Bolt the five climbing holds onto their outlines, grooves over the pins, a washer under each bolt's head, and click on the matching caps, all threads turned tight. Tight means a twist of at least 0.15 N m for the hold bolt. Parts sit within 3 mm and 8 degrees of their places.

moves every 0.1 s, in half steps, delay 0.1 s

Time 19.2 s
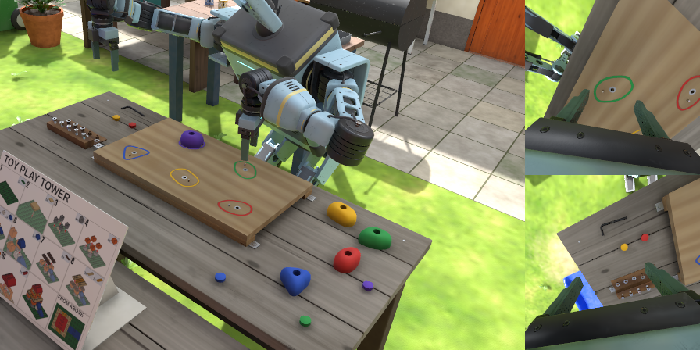C533 R387672669500600500569500427110e405650736 L512694581499600499472499404080e574653537

L600500431500502500500
L600500431
L600500431499500498500
L601500428
L601500428
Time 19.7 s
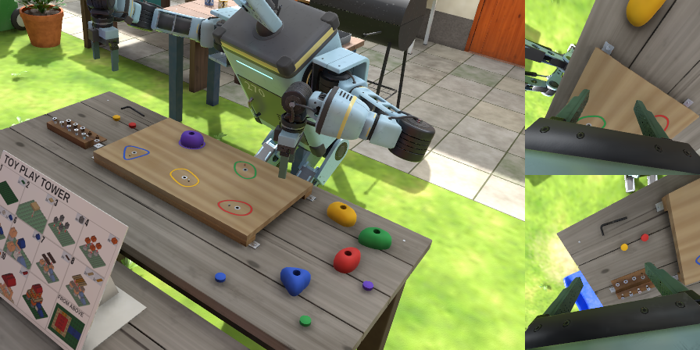C533 R387672669500600500569500427110e405650736 L542695561499600500471500404080e621652553

L599500429e590490581
L599500429e573500577
L599500429e561498573
L599500429e549496565
L599502429499502498500
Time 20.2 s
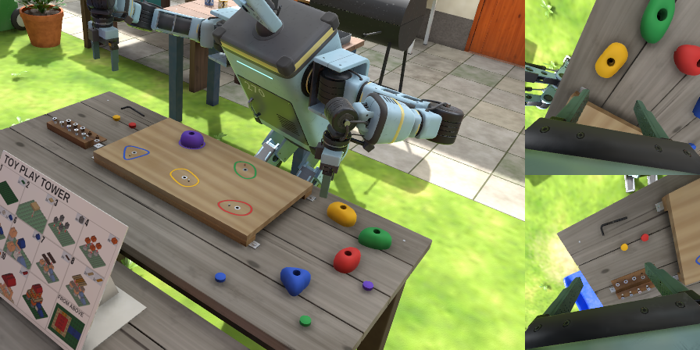C533 R387672669500600500569500427110e405650736 L566695543500600500471500404080e638650570

L596510433
L591526437
L584548439e514500525
L572564448e508504514
L543546468
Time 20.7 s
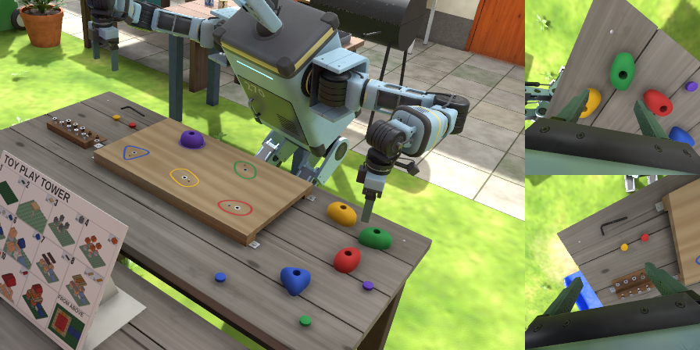C533 R387672669500600500569500427110e405650736 L591700526500600500471500404080e644649581

L515518490
hold
hold
hold
hold
